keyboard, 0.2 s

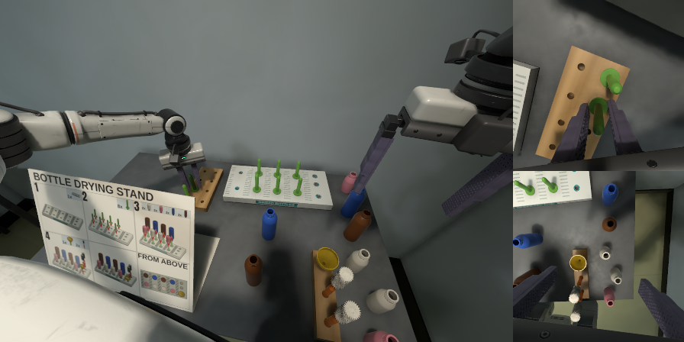R 251 247 196, 0 100 0, 94 0 -35, 128. L -234 511 451, 0 100 0, -94 0 -34, 29. Base. Head 20 44. Camera 559, 0 70 72, 100 0 0

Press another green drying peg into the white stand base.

L> f6
